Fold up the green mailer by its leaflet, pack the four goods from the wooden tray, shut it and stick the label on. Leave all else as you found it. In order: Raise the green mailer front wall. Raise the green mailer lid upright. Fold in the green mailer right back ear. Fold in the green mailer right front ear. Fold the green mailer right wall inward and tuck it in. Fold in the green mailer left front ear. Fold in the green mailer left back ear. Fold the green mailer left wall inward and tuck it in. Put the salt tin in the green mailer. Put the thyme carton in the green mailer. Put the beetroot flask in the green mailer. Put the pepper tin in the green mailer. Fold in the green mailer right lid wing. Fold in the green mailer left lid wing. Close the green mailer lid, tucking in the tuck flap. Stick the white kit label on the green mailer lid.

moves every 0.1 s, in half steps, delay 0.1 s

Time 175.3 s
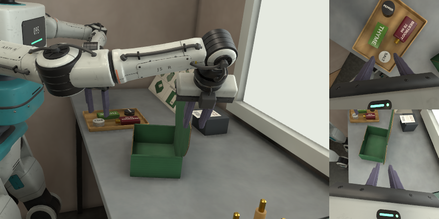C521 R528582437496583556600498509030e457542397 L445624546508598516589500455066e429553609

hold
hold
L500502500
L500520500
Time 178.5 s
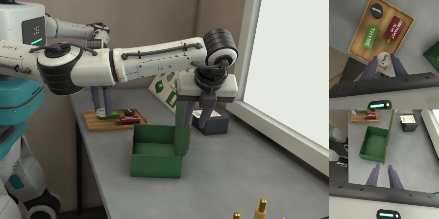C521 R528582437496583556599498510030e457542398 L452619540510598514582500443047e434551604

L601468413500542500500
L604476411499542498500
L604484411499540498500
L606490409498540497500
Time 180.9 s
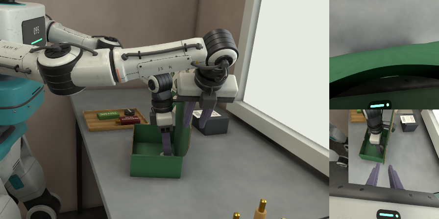C521 R528582437496583556599498510030e457541398 L516633483517599501505500400059e455556538

L500418500
L494404509500498500500
L471420537500494500500
L445446570500488500500
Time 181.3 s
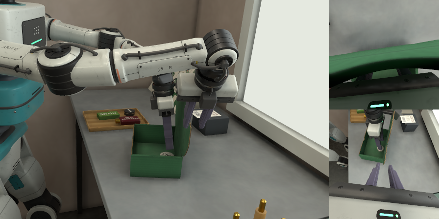C521 R528582437496583556599498510030e457541398 L516618484518598501506500400059e456548541

L429468594498486501500e495480626
L420482605499486503504e481486630
L413492609501484502500
L413498609501484502500
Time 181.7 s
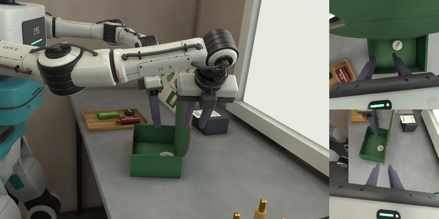C521 R528582437496583556599498510030e457542398 L502609502518598502515499401059e455544567

L413504609500484504500
L411506610500484504500
L411508610501484502500
L413512609501484502500e415500601
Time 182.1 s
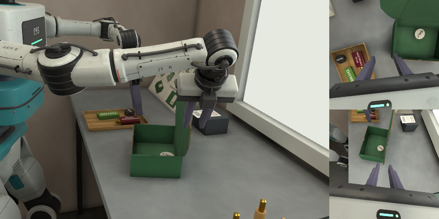C521 R528582437496583556599498510030e457542398 L481609529518598504528499404063e440545599

L413520609500484504500e403498594
L412524608500486504500
L415536605502486503500
L421550600501484502500
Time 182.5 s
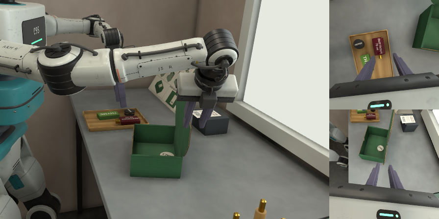C521 R528582437496583556599498510030e457541398 L463613552517598506538499407063e417546618

L441552575501486502500
L464546544501492502500
L484530520501496502500
L494512506
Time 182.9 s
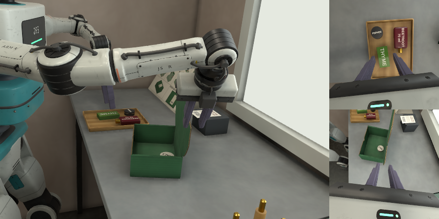C521 R528582437496583556599498510030e457541398 L453623566516598507545499411063e403547624

L498502501
hold
hold
L499514498
L498534497
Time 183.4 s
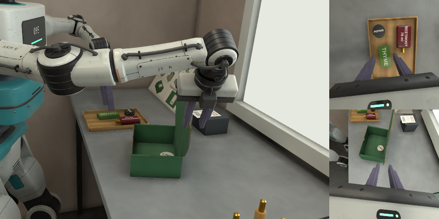C521 R528582437496583556599498510030e457541398 L452624567515598508546500411063e402548624

L499544498
L500542500
L500530500
hold
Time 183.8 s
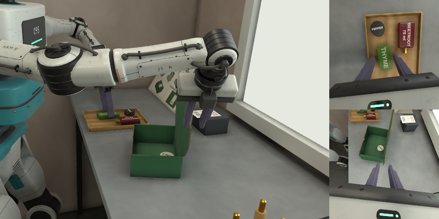C521 R528582437496583556599498510030e457541398 L452632566515599508546500411063e403550624

hold
L500498500500500500497
L500500500500500500496
hold
hold
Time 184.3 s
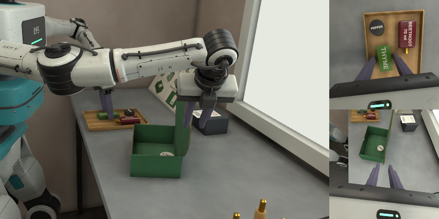C521 R528582437496583556599498510030e457541398 L452634566515598508546500411063e403551624

L500500500500500500497
hold
L500500500500500500497
hold
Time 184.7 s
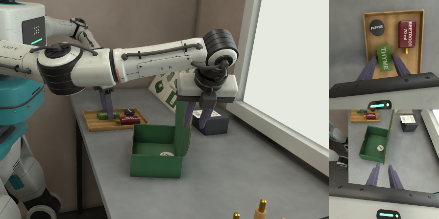C521 R528582437496583556599498510030e457541398 L452634566515598508546500411056e403551624

L500500500500500500497
hold
L500500500500500500497
hold
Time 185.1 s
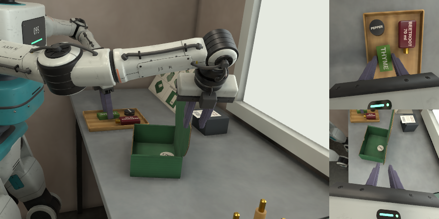C521 R528582437496583556599498510030e457541398 L452634566515598508546500411047e403551624

L500500500500500500497
hold
L500500500500500500497
hold
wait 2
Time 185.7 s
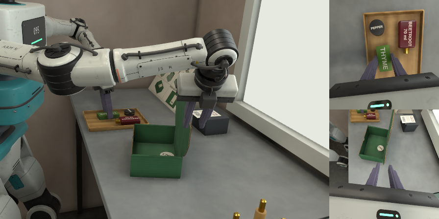C521 R528582437496583556599498510030e457541398 L452634566515598508546500411044e403551624

L501470497
L505440490
L522424460500506500500e547480485
L540422425500512500500e590480467
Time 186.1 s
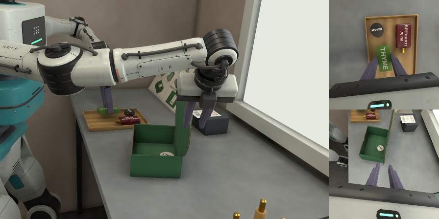C521 R528582437496583556599498510030e457541398 L453626564516598508545500411044e403549624

L556436401500514500500
L562454388500514500500
L563468382500516500500
L565476381500516500500e607492400
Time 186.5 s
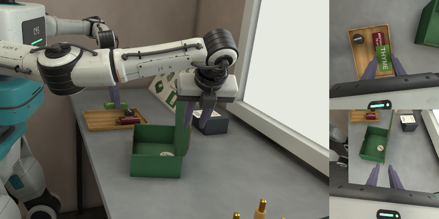C521 R528582437496583556599498510030e457541398 L464613542516598506536500407044e426547612

L564482380500514500500e591490397
L565486378499514498500e579492389
L565492378499516498500e564496391
L565498378499516498500e552500387
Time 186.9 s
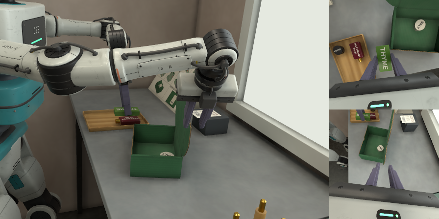C521 R528582437496583556599498510030e457541398 L480609513516599505524501403044e450545582

L567500377499516498500e541500385
L567504377499516498500e530500382
L568510379498514497500e519504377
L567518385498514497500e508506377
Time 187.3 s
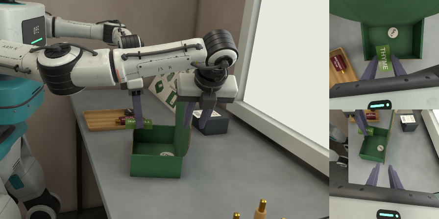C521 R528582437496583556599498510030e457541398 L493610486516599503513501401044e457545555

L553540405499512498500
L542560431498510497500
L525578465498506497500
L511584491
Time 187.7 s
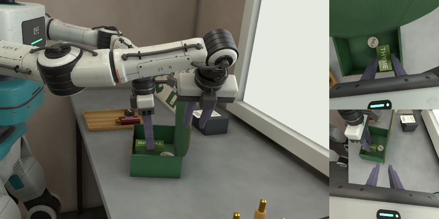C521 R528582437496583556599498510030e457541398 L501619471516599502506501400044e456548537

L504570502
L501548502
L502532503
L501524502499500498511
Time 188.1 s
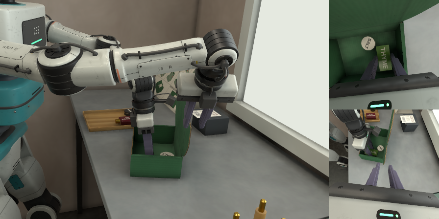C521 R528582437496583556599498510030e457541398 L502632470517599501506500400044e454556535

hold
hold
hold
hold
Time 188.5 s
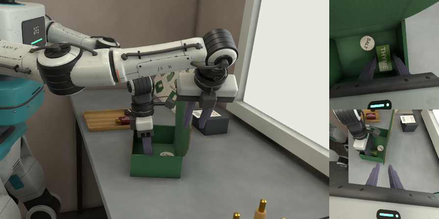C521 R528582437496583556599498510030e457542398 L502634471518598501506500400055e454558535

L500500500
L500496500
L500474500e506480501
L500446500e508468505
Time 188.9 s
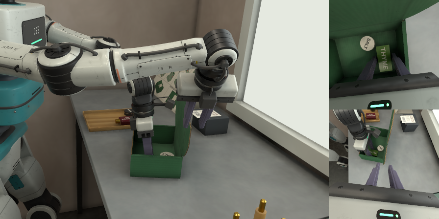C521 R528582437496583556599498510030e457541398 L502634471518598501506500400055e454558535

L500418500e508456509
L496404509501500502504e507450519
L484416553501494502500e510460565
L471440596500488500500e508472611
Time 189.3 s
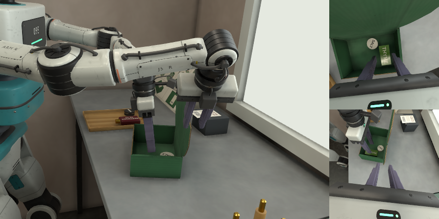C521 R528582437496583556599498510030e457541398 L501616472518598501506500400055e456549537

L462466623498486501500e499486633
L458484633499486503508e485492637
L457496634501486502500e473494630
L457502634502486503500
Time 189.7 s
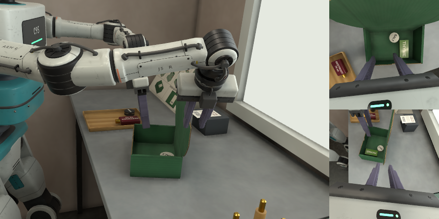C521 R528582437496583556599498510030e457541398 L494609499518598502516499401063e456544564

L457508634502486503500
L457514634501486502505
L458520633501486502500
L457528631501486502500e419508601
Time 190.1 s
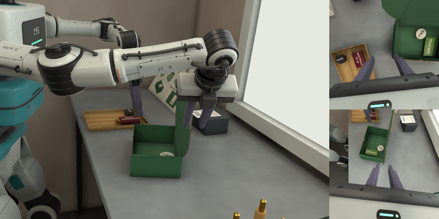C521 R528582437496583556599498510030e457542398 L485610527518598504526499403068e446545591

L459544625501486502500e413510590
L463554613501488502500e415512575
L474554578501490502500
L488544541
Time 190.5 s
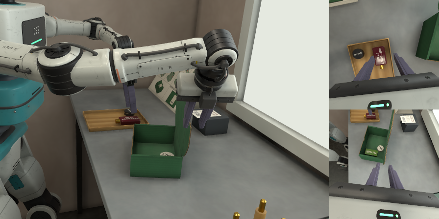C521 R528582437496583556599498510030e457542398 L477620553517598505535499406068e427548611

L496524517503498501500
L499508506
hold
hold
L501520497
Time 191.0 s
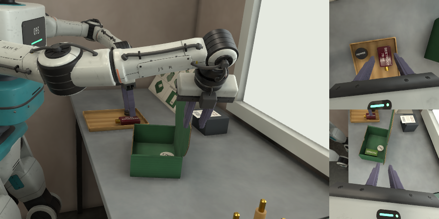C521 R528582437496583556599498510030e457542398 L476624556517598507537500407068e423550614

L501540497
L500546500
L500540500
L500522500
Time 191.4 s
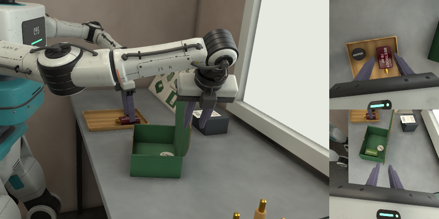C521 R528582437496583556599498510030e457542398 L476631556516598507537500407068e424553613

L500508500
hold
L500500500500502500494
hold
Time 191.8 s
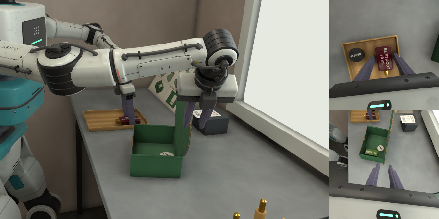C521 R528582437496583556599498510030e457542398 L476634556516598507537500407068e424554613

hold
hold
hold
L500500500500500500494
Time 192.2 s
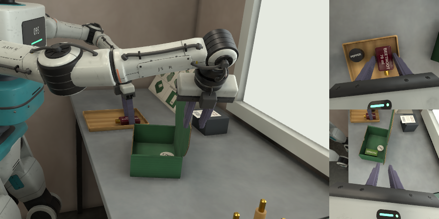C521 R528582437496583556599498510030e457542398 L476634556516598507536500407062e424554613

hold
L500500500500500500494
hold
hold
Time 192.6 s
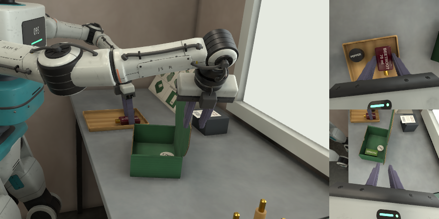C521 R528582437496583556599498510030e457542398 L476634556516598507536500407055e424554613

hold
L500500500500500500494
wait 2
L499472498500502500500
L496440498500508500500
L487412491500534500500
L476402480500560500500e482452516
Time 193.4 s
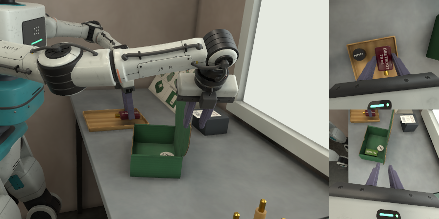C521 R528582437496583556599498510030e457542398 L475625555517598505530500405055e423552614

L476412451500572500500
L486436421501574502500
L508462400501574502500
L529482392501574502500
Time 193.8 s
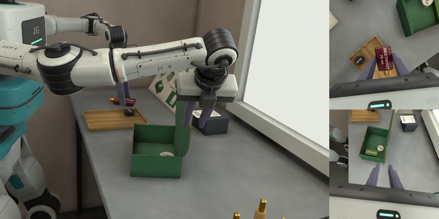C521 R528582437496583556599498510030e457541398 L472608540517598495471501404055e428543611

L544494394498574501500
L553500396497574499500
L559504399499574498500e565502419
L563508401499574498500e561498412
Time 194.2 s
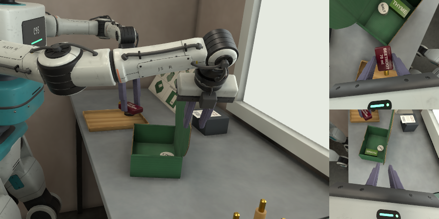C521 R528582437496583556599498510030e457541398 L481608520511599488429499430055e440544598

L566512406499574498500
L567520411499572498500
L559538425498562497500
L547558444498550497500
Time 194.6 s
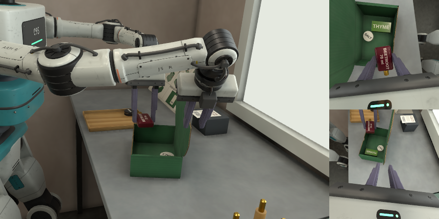C521 R528582437496583556599498510030e457542398 L495611499503599484403499477055e452545577

L527576471501528497500
L509582492501508497500
L502570503
L502552506
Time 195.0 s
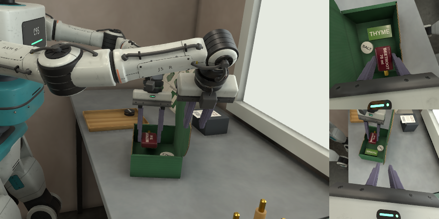C521 R528582437496583556599498510030e457542398 L499627493501599483400500495055e455553566

L501536502
L498526501500500500511e499506498
L500514500
L501504502
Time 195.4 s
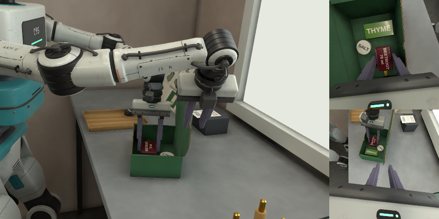C521 R528582437496583556599498510030e457542398 L499634494501599483400500494055e454558565

hold
L500496500
L500474500
L500446500
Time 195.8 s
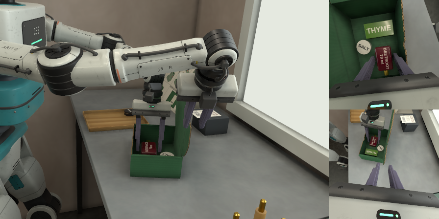C521 R528582437496583556599498510030e457542398 L499634494501599483400500494066e454558565

L499418503
L495404510500496500496
L484416550500482500500e488452560
L471440596500466500500
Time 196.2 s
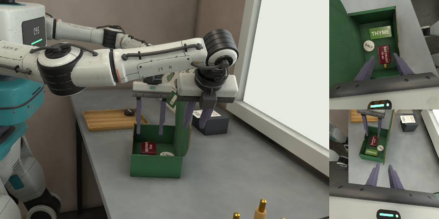C521 R528582437496583556599498510030e457542398 L498616496502598483400501491066e455550568

L462466623499458503500
L459484630499456503500
L458496633501456502500
L457502634501456502495e416496603
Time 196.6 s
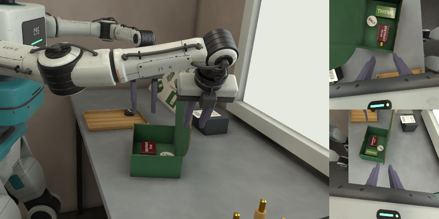C521 R528582437496583556599498510030e457542398 L490609526508598484409501458062e441545598

L457508634501456502500e409492593
L457514634501456502500
L458520633499458503500
L459524630499458503500
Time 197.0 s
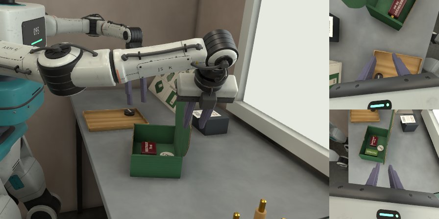C521 R528582437496583556599498510030e457542398 L482611551512598487425501433057e425545613

L460538624501456502500
L464552612501458502500
L475554580501468502500
L486544542503480501500
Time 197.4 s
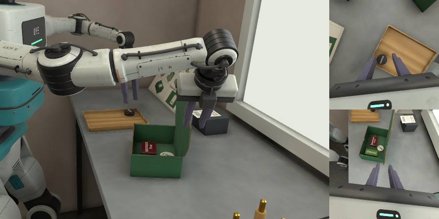C521 R528582437496583556599498510030e457542398 L474620577515598491450499414057e404546624

L495526515
L499508506500498500500
hold
L500500500
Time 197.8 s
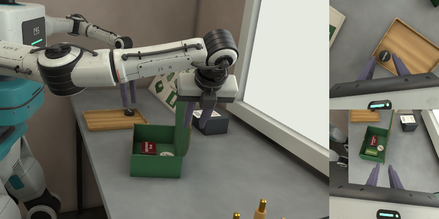C521 R528582437496583556599498510030e457542398 L473624580516598492455500411057e400547625

hold
hold
L501500497
hold
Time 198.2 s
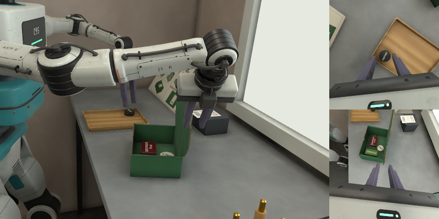C521 R528582437496583556599498510030e457542398 L473624580515598492455500411057e400547625

hold
hold
L499520498
L499540498
L500546500
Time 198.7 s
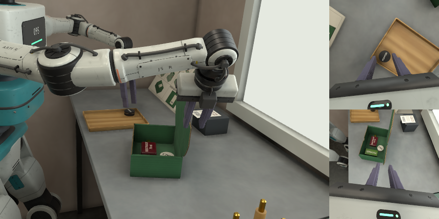C521 R528582437496583556599498510030e457542398 L473627579515598492455500411057e401548625

L502538499e508504497
L502522499e506498498
L500508500
hold
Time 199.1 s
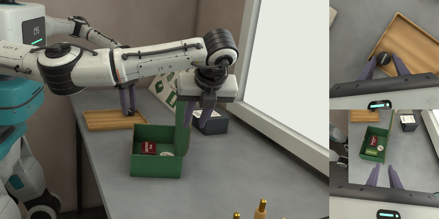C521 R528582437496583556599498510030e457541398 L473634579515598492455500411057e402549624

L498500501500500500496
hold
hold
hold
hold
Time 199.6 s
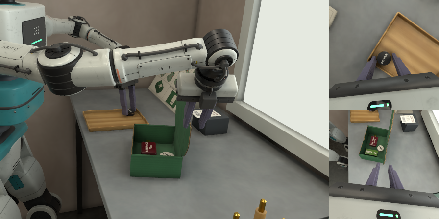C521 R528582437496583556599498510030e457542398 L473634579515598492455500411057e402549624

L500500500500500500496
hold
L500500500500500500496
hold
hold
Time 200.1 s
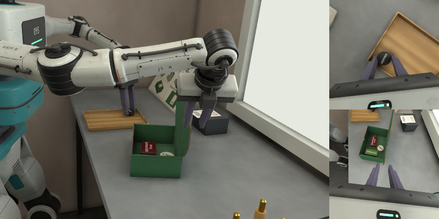C521 R528582437496583556599498510030e457542398 L473634579515598492455500411047e402549624

hold
L500500500500500500496
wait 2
L502470499
L506440491500496500500
L520420461500490500500
L538416429500484500500
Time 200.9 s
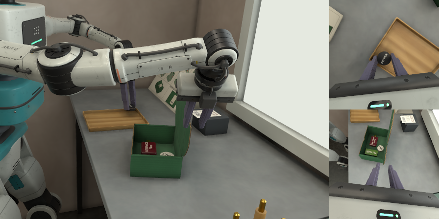C521 R528582437496583556599498510030e457542398 L475623576516598492458500409047e403547624

L553430405501480502500
L561452391501478502500e614488445
L564468384500478500500
L565476381499478498500
